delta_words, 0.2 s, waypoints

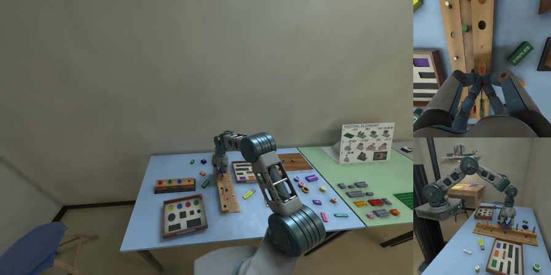R 84 744 592, 0 100 0, -76 0 65, 8, tips 0 -13 157, 14 0 157, 0 15 158, -14 0 157. Base. Camera 1570, 0 61 79, 100 0 0

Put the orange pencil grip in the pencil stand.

R left 9 up 41 near 3 cw 1 close 8t500507497i489500494m500488494r511500494 B500500500
